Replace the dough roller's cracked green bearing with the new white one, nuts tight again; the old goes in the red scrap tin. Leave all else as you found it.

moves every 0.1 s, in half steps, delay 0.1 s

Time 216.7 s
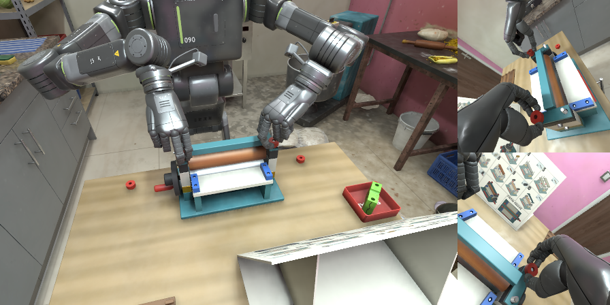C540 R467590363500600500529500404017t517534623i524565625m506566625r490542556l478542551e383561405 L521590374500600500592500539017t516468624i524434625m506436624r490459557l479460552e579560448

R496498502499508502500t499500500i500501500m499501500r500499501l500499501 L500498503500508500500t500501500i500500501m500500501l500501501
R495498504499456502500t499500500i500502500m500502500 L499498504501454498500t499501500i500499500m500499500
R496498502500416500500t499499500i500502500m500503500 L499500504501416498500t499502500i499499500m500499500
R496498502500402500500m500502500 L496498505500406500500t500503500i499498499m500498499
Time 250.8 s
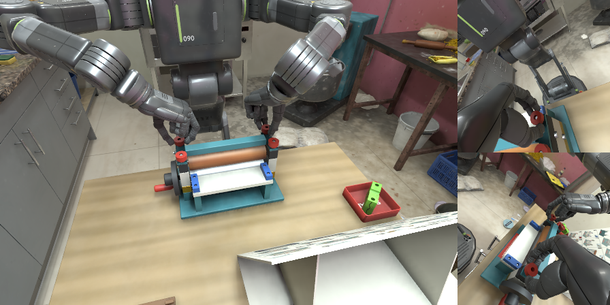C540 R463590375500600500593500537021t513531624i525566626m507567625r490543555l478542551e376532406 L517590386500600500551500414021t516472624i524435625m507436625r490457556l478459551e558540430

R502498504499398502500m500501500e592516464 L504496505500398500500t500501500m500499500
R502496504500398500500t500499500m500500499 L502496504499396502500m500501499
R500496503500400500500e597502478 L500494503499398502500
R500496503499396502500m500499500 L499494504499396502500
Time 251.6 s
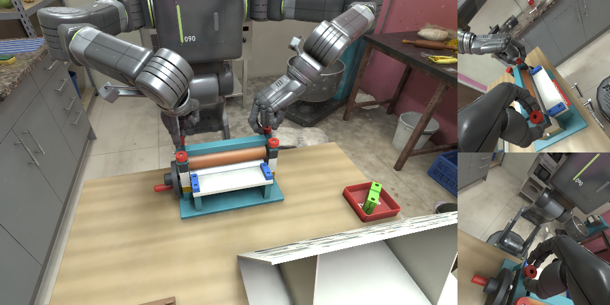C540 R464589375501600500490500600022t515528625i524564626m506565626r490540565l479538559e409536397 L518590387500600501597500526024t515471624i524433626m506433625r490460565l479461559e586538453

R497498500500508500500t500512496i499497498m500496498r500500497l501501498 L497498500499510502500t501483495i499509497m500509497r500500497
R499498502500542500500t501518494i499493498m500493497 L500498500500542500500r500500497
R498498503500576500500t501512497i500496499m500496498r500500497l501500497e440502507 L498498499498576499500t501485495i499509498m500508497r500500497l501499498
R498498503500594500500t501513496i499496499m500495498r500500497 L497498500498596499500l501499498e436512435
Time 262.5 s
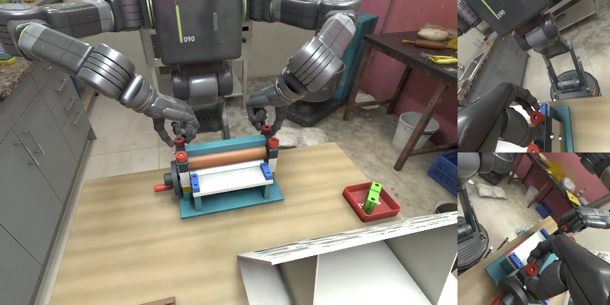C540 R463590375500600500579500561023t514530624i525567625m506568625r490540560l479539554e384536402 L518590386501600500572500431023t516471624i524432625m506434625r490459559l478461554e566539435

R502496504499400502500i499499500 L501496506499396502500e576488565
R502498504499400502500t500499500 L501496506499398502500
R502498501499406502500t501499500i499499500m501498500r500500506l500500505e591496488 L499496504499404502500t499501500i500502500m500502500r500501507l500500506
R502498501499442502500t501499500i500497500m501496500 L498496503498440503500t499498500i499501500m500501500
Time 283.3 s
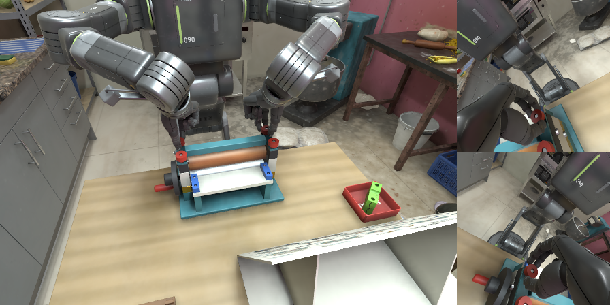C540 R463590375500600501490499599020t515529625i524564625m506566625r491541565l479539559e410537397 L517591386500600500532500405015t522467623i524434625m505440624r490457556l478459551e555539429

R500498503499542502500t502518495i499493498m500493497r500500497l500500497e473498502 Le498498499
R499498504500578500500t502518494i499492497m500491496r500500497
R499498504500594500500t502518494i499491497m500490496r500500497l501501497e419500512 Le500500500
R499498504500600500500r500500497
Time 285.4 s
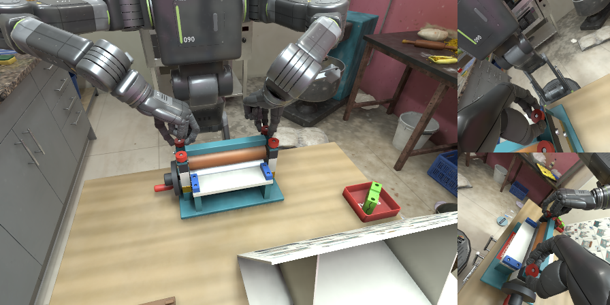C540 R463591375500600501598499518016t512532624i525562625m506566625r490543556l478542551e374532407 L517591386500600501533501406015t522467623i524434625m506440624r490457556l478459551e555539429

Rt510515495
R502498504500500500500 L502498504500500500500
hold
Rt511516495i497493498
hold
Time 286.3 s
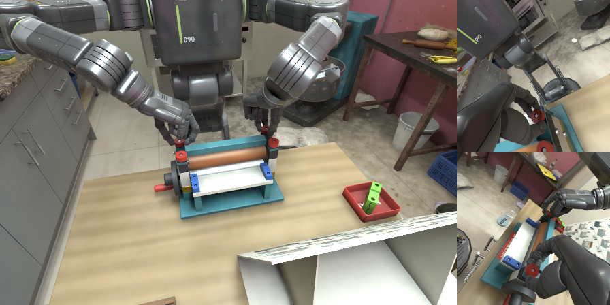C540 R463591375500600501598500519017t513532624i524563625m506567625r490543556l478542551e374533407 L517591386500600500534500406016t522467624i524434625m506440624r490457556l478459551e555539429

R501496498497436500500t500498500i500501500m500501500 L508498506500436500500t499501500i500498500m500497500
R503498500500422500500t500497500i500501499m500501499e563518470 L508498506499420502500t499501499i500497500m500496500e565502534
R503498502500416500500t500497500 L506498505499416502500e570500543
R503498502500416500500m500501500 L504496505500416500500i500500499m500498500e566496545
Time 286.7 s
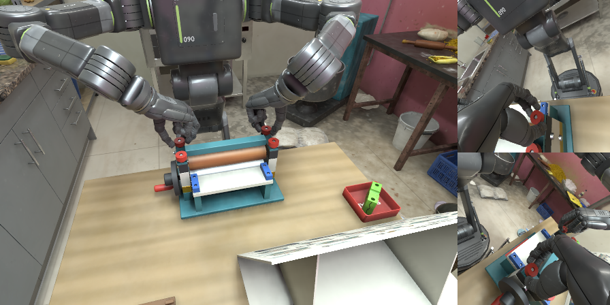C540 R463590375500600500579500561022t513530624i525566625m506569625r490543556l478542551e382536403 L518591386501600500573499431021t521470624i525431626m506436624r490457556l478459551e565539434

R500500503500416500500i499500500m500499500 L502498504502414501500i500501500
R500496503499414502500m500498500e587500480 L500496503499412502500
R502498501499420502500t501498500i500501500r500500503l500498504 L500496503499420502500
R502498501499452502500t501497500i500502500r500499504l500499503 L500496503498450503500m500502500
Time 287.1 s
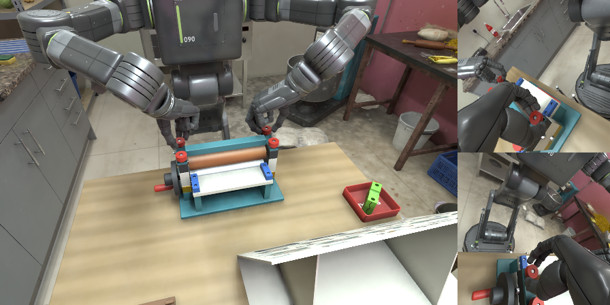C540 R463590375500600500527500596023t513528624i524566625m506568625r490543556l478542551e399537398 L518591387501600500599499487022t521470623i525432625m506434624r490457556l478459551e579539445

Rr500499503l500499502
R497500500500498500500t501499500r500497504l501498503 L497498500500496500500m500503499
R497498500500500500500m500501501r500498504l501498503
Rl500500502 Lm500503499
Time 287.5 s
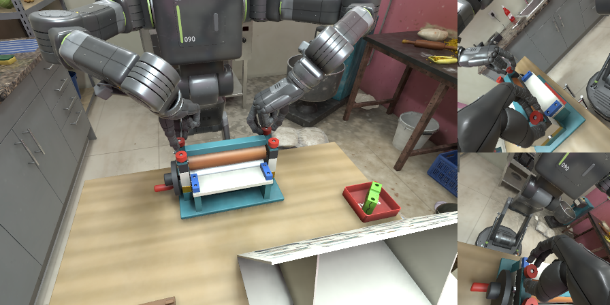C540 R463591375500600500513500599027t514526624i524568625m506567625r490540561l478539555e405538397 L518591387500600500600500502022t521470623i525432625m506435624r490457556l478459551e583538449

Rt501502500i500499500m500498500r500500504l500500504 Lt493504501i499503500m501498501r500503510l501502508
Rt501504501i500497501m500495500 Li499506500
Rm500495500
Rt500504500i500496500m500495500 Lt499500500i500501499
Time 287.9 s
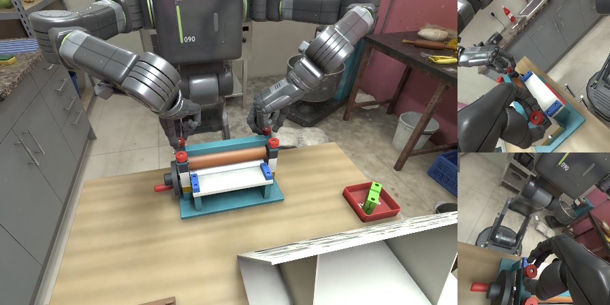C540 R464590375500600500513500599022t515528624i524566626m506565625r490540566l478539559e405537397 L518591387500600500600500502025t516474624i524434626m506434625r490460565l479461558e583538449

Rt500500499i500494500m500500499 Lt501487497i499507498m499506498r500500499l500500499
Ri500494500 Lt502474491i498513495m499512495r500500497l500500497
Rt500502500i499499500m500498500 Lt503468487i497517494m499515493
Rt501515497i498494498m500492498r500501499l501500499 Lt502478492i498513496m500510496r500500497l501500497
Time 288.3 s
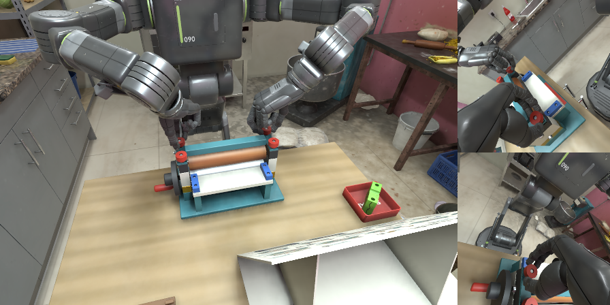C540 R464590375500600500513500599020t515528624i524562626m506565625r490540566l478539560e405537397 L518591387500600500600500502017t515468623i524436625m506437624r490460563l479461557e583538449

Rt502525492i498489495m500487495r500500497l501500497 Lt502481494r500500497
Rt502525491i498488495m499487494 Ll501499498
Rt502525491i498487495m499486494r500500497l501500497 Lr500499497l500500498
Rr500500497l501501497
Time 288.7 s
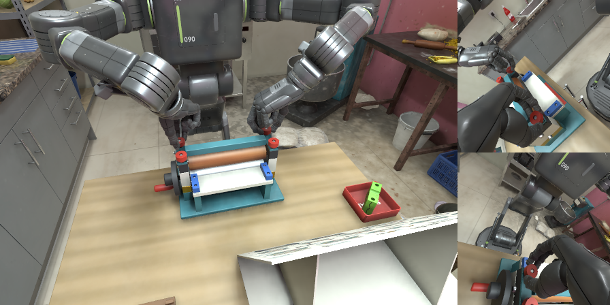C540 R463590375500600500514500599016t515531624i524561625m506563625r490540563l479539557e405537397 L518591387500600500600500502016t515468623i524437625m506437624r490460560l479460554e583538449

R499498502500502500500t502526490i498487495m500486494r500500497 L499496502500502500500t503480493m500509497r500499497l500500498
R499498502500518500500m500485494r500500497l500500498 L499498502500518500500e490500487
R499498502500536500500t502527489i498486495r500500497l500500498 L500498500500536500500
R498498503500542500500t503528489m499484493l500500498e464498505 L499498502500544500500t501480493r500499499l500499499
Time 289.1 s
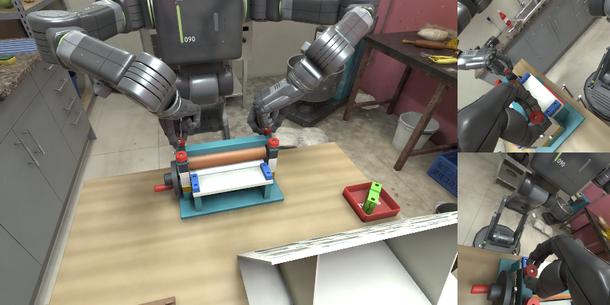C540 R463590375500600500523500597016t514531624i524561625m507564626r490540560l479540554e404538397 L518591387500600500600500493016t517468623i524436625m506437624r490459557l479460552e582538448

R499498502500544500500t505531487i497486495m498482492r500501498l500501498 L499498502500544500500t500479492i497514495m500510496
R499498502500546500500t507534485i496486495m497480490 L500498503500544500500t498475490i497516495m500510496l500499499
R499498502498546499500t509533485m497478490l500501499e459496512 L501498506500544500500t497472488i497517494m500511495r499499499l500499499
R502498501498544499500t512533485r499501499l500501499 L502498504500544500500t495471487i498518493
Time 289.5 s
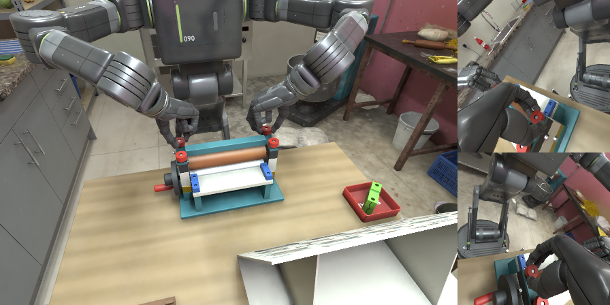C540 R463591375500600501553500585014t509533623i524559625m505565626r490541557l479540552e395538399 L518591386499600500592500461015t522468623i523436625m506439624r490458557l478459551e575539442

R502496501500544500500i497486494m501479490 L502498504500544500500e462494471
R503496500500534500500 L502498504501534498500t492472487r500499500
R503496500498522499500t515532485r500502499 L502498504500522497500
R503496500498518499500 L504498505498518499500t488472487
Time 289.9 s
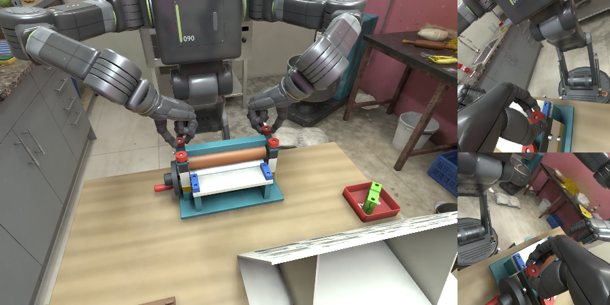C540 R463591375500600501573499568013t507534623i525558625m505565626r490541556l478541551e387536401 L517591386500600500578500438013t525467623i523436625m506440624r490457556l478458551e569539436

R503496500497516500500t517532485m500478489 L504496505500516500500
R503498502500494500500 L503498502500494500500t486472487
hold
Rt518532485i496486494m504480490 Lt485472487
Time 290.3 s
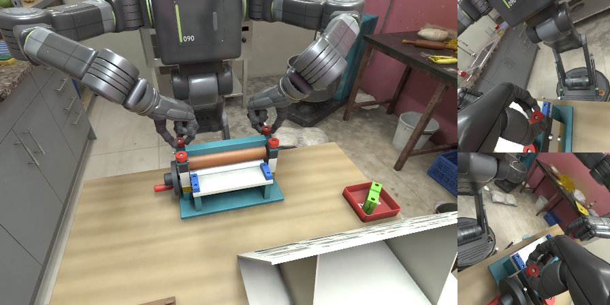C540 R463591375500600501574499567012t508534623i525559625m500562625r490543556l478541551e385537401 L517591386500600500578500437013t525467623i523436625m506440624r490457556l478458551e568539436

hold
Lt484472487m500509496
R500496503499510502500
R502496501497526500500
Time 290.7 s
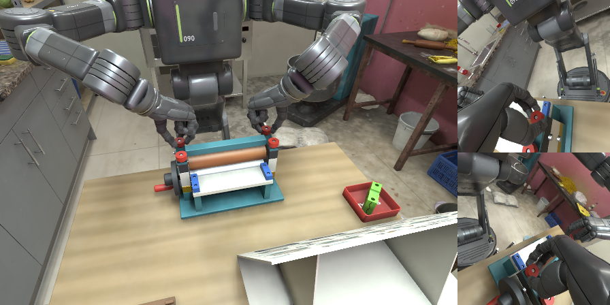C540 R463591375500600501575499567012t509533623i525559625m503563625r490543556l478541551e386537401 L517591386500600500578500437014t524467623i523436625m506440624r490457556l478458551e568539436

R502496501498540499500t518533484i496485494 L500498503
R500496500498544499500e465486516
R502498501500496500500 L500498503500500500500
Rt521533484m502478489
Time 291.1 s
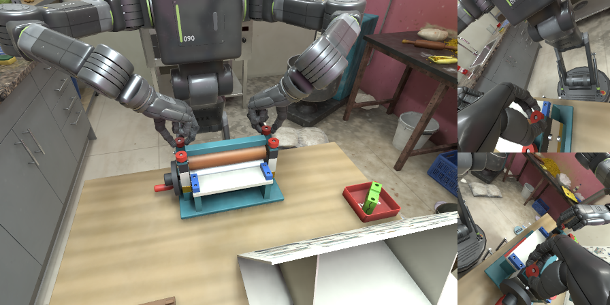C540 R463591375500600500588500548012t507534623i525558625m503565626r490543556l478541551e380535404 L517591386500600500578500438014t524467623i523436625m506440624r490457556l478458551e568540436

L502498501
hold
hold
Rt516529487i497486494m505481490 Lt490475489i499515495m500508496
Rt508513497i498494498m503492497 Lt494490497i500506498m500503499
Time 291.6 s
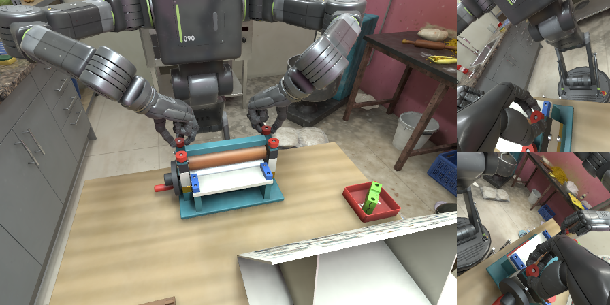C540 R463591375500600501582500557012t509533623i524559625m500562625r490543556l478541551e383536403 L517591386500600500579500438014t523467623i523436625m505440624r490457556l478458551e568540436

Rt500499500i500501500m499500500 Lt500501500i499500500m500499500
Rt500499500m499501500 Li499499500
Rt501499500i500502500m499501500 Lt498502500i500499500m500498500
Rt502498500i499503500m499502500 Lt498502500i500498500m500498500
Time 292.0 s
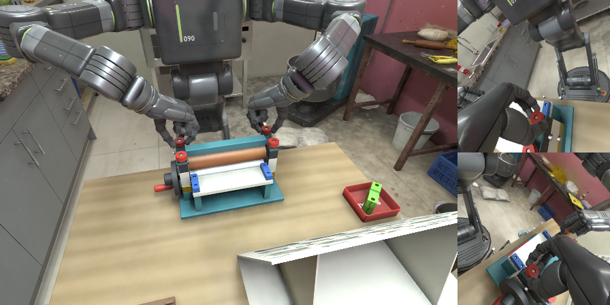C540 R463591375500600501583500557016t507531623i525560625m500564626r490543556l478541551e383536403 L517591386500600500578500438017t525468623i523435625m505438624r490457556l478458551e568540436

Rt502495500i500506500m499504499r500500501l500500501 Lt497505500i500496500m500495500
R502498501t505490500i499511500m502509499r500498504l500499503 Lt494509501i500494500m501491501r500500503l500501501
Rt505493501i499512500m504507500r500499503l501497504 Lt493508501i501496500m501493501r500502506l501502505
Ri499507501m505502501r500498506l501498505 Lt494504501r500504505l500501504
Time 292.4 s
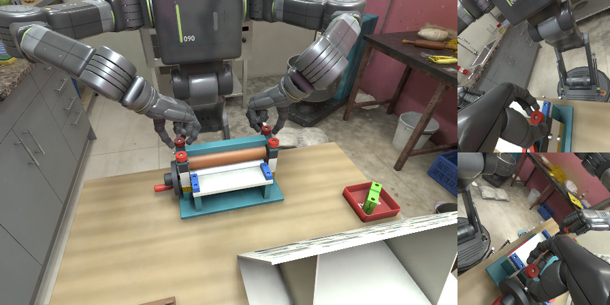C540 R463591375500600501583500556027t510526624i525566625m500569625r490542557l478541552e383536403 L518591386500600500578500438027t522474623i523430625m505433624r490457557l478459551e568540436

Ri500501501 Lr500502505l501501506
Rt501500500i500498500m503498500r500500504l500499503 Lt498500500r500501504
Rr500500502l500500502 Lr500499503l501501504
Rt501500500r500500502 Lr500500502
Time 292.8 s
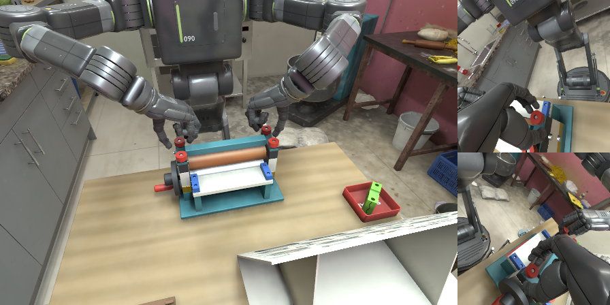C540 R463591375500600500583500556035t514522624i524572626m505571626r490540563l479539557e382536403 L518591386500600500578500437034t516478624i524428625m506429625r490460564l479461558e568539436

Rr500500502l500501501
R500496503t501498500i500502500m500502500l500500501 Lt499502500i500498500m500498500
R500480503500502500500t500493500i500508500m500508500r500500501 L500482503500496500500t499507500i500493500m500492500
R496460505500506500500t500493500 L501460506500490500500t500507500i500493500
R480440513500520500500 L511442516500472500500
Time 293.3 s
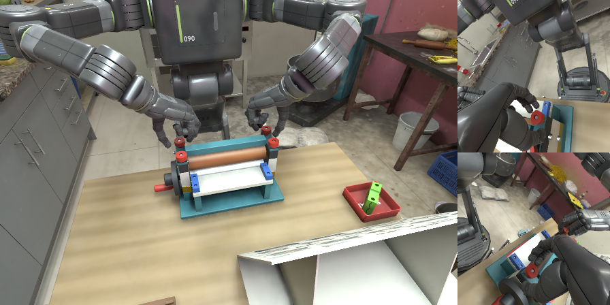C540 R463589375500600501583500556039t515520624i524574625m506574625r490541566l478539559e382535403 L518590386500600500579500438039t515480624i524426625m506426625r490460566l479461560e568539436

R460426523500536500500 L521434528500450500500m500498500e562468551
R438432536500546500500 L532440544500438500500t500501500e579466574
R421444546500550500500 L540452553500434500500e583476590
R412460547500550500500 L546462559500434500500e579484599
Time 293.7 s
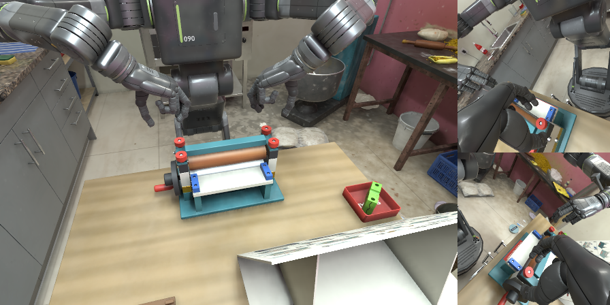C540 R455576379500600500594500534049t515515624i524579625m506579625r490540566l478539559e369529411 L522577391500600500594500467049t515485624i524421625m506421625r490460566l479461560e580532447

R414470545500546500500 L548470559502434501500e569486604
R432482537500536500500 L550476560500434503500
R454490525502524501500 L550482560500436500500
R478494513502512501500 L543486552500448500500
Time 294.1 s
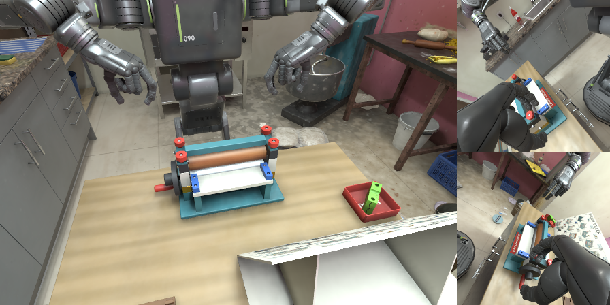C540 R437569388501600499600499501049t515515624i524579625m506579625r490540566l478539559e349529429 L532571404500600500599500516049t515485624i524421625m506421625r490460566l479461560e596529470

R494496505 L531490538502460501500
L517496520502478501500
hold
R498500499 L500498500
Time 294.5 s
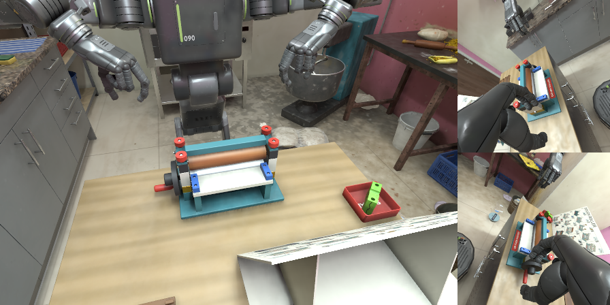C540 R434568390500600500600500496049t515515624i524579625m506579625r490540566l478539559e347530432 L539569413500600500589500546049t515485624i524421625m506421625r490460566l479461560e601530486

L498498499500500500500
hold
hold
L500498503
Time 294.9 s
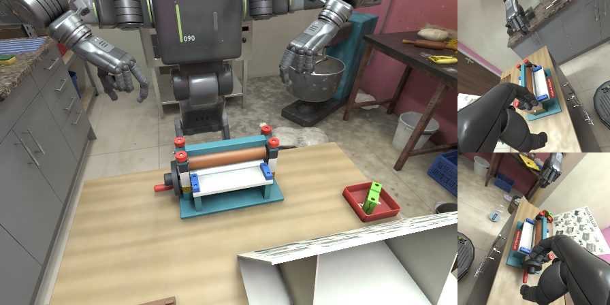C540 R434569390500600500600500496049t515515624i524579625m506579625r490540566l478539559e347530432 L539569413500600500589500546049t515485624i524421625m506421625r490460566l479461560e601531487

hold
hold
hold
hold
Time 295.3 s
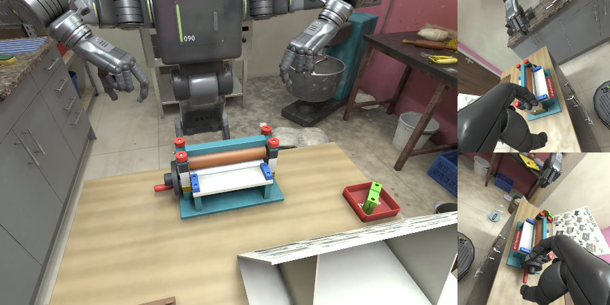C540 R434569390500600500600500496049t515515624i524579625m506579625r490540566l478539559e347530432 L539569413500600500589500546049t515485624i524421625m506421625r490460566l479461560e601531487

hold
hold
hold
hold
